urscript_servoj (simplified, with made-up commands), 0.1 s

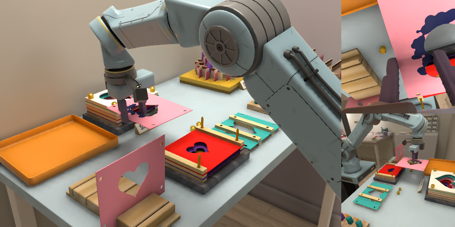R joints -6 43 -17 64 -19 89 -28, 682 -38 908, -1 -8 -100, -11 -99 8, 41. Torso joints 366. Base. Camera 114 467 1264, 59 -69 -42, -76 -65 -2
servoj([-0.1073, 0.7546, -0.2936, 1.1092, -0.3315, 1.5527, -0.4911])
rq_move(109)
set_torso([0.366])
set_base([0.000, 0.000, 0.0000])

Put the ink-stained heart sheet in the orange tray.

servoj([-0.0969, 0.7736, -0.2523, 1.0647, -0.3612, 1.5638, -0.6196])
rq_move(143)
